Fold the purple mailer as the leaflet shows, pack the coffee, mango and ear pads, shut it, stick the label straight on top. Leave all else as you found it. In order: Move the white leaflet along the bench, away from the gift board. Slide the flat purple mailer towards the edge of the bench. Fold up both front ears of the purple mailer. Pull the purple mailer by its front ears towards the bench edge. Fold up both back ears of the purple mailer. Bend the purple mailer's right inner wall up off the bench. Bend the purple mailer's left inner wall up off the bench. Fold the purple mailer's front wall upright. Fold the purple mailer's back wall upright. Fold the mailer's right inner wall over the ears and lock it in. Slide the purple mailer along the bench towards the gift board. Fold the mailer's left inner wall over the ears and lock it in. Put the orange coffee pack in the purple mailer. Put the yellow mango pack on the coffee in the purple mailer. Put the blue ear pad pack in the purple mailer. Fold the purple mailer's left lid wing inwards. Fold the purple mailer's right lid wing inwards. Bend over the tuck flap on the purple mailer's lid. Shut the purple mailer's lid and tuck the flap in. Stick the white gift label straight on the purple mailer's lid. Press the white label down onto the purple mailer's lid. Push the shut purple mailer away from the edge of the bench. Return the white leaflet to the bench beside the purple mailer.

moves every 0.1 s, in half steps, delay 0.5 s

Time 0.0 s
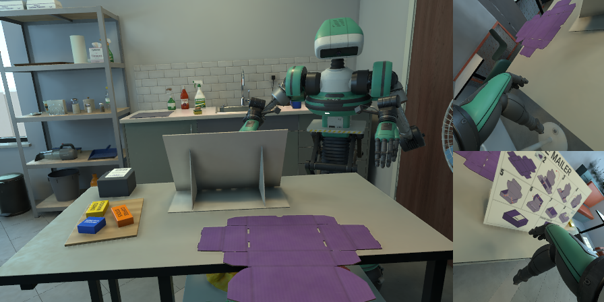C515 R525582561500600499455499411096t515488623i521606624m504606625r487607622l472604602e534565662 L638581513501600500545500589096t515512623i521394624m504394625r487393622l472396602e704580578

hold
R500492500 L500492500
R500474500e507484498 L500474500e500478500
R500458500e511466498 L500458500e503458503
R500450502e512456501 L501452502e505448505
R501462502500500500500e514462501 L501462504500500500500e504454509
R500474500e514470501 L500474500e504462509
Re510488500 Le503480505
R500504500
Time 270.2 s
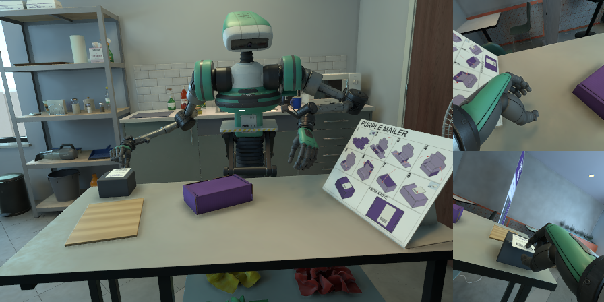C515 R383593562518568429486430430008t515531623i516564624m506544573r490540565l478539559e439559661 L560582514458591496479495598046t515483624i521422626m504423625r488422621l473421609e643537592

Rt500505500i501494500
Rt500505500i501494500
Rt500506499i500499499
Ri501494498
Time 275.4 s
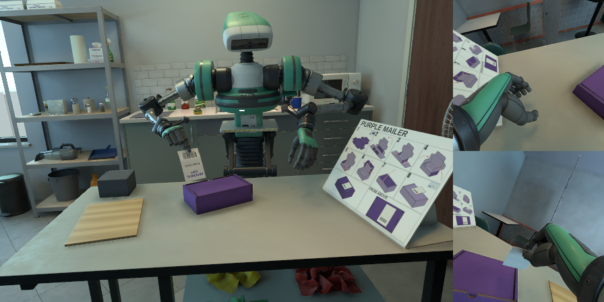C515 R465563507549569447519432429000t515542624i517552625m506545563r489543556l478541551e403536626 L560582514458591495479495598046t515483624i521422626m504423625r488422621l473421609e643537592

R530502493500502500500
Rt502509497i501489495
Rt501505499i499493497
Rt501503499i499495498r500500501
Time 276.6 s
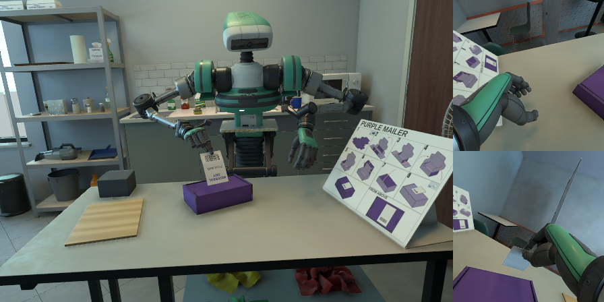C515 R485564501546568443516430430000t516541624i517552625m506544564r490542557l478541552e402532607 L560582514458591496479495598046t515483624i521422626m504423625r488422621l473421609e643537592

hold
hold
hold
R501522502498498500500
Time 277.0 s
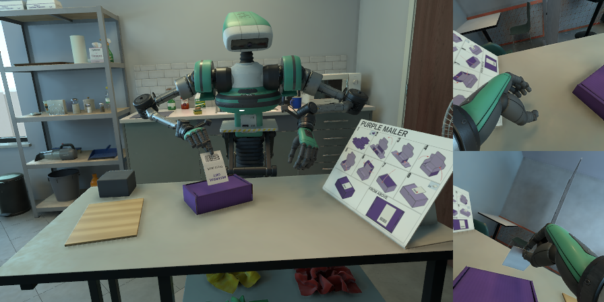C515 R485564501546568443516430430000t516541624i517552625m506544565r490542557l478541552e402532607 L560582514458591495479495598046t515483624i521422626m504423625r488422621l473421609e643537592

R503546505498496500500
R497554512
R493550519
R490546526
R489542530t500506498r500500501l501500501e524546555
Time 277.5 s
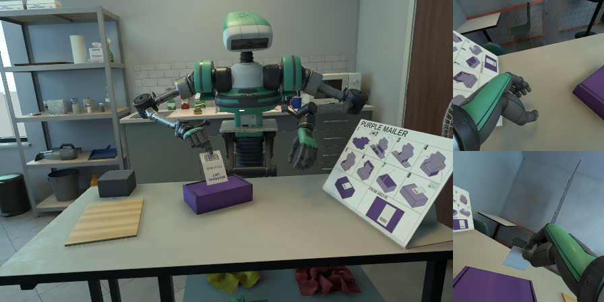C515 R484564501546568443516430430000t516541624i517552625m506544565r490542557l478541552e402532607 L560582514458591495479495598046t515483624i521422626m504423625r488422621l473421609e643537592

R491542531500498500500
R490546526e584600588
R487548521i501494498e602598582
R490540516t500508498i501493498m500501499r500500499l500500499e587568556
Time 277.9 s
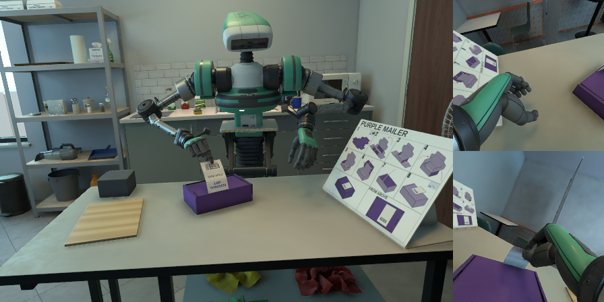C515 R484574503547567443517429431000t516540624i517552625m506544565r490542557l478541552e405540612 L560582514458591496479495598046t515483624i521422626m504423625r488422621l473421609e643537592

R494522507t500506498i501494498e547532526
R498508501i501495498e513508507
Rt501505498e498500500
hold
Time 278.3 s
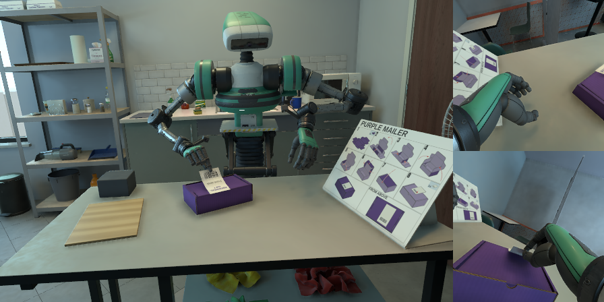C515 R481584509548567444518430431000t515541624i517552625m506544565r490542558l478541553e416556627 L560582514458591496479495598046t515483624i521422626m504423625r488422621l473421609e643537592

Rm500499501l501500501
hold
R500494498
R502476492
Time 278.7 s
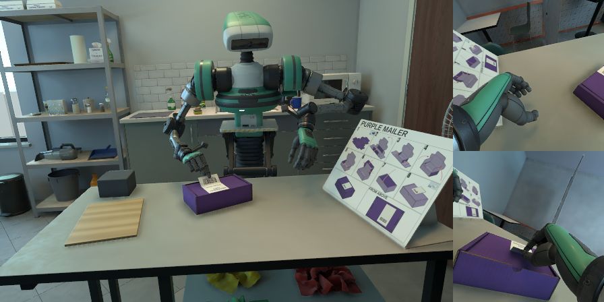C515 R479590511547567443518430431000t515541624i517552625m506545564r490542557l478541552e428565634 L560582514458591496479495598046t515483624i521422626m504423625r488422621l473421609e643537592

R506456483
R509450478
R508454475501500502500e401386408
R505460470t501506498i501494498e446418425
